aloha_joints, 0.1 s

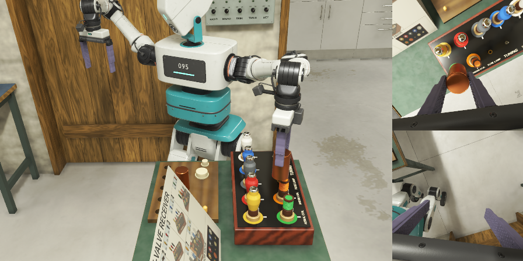R joints 24 126 10 118 -42 102 -151, 254 -359 1145, 0 0 -100, 0 -100 0, 128. L joints 124 53 -114 46 -78 107 87, 498 541 1087, 0 -2 -100, -99 -10 0, 48. Torso joints 325. Base. Camera 1426 815 1724, -74 -45 -50, -49 87 -5
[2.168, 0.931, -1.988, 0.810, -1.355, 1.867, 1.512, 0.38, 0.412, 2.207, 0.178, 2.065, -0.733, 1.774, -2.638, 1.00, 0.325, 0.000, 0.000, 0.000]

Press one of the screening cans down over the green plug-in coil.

[2.083, 0.937, -1.992, 0.733, -1.370, 1.789, 1.428, 0.30, 0.413, 2.207, 0.177, 2.065, -0.732, 1.775, -2.638, 1.00, 0.325, 0.000, 0.000, 0.000]
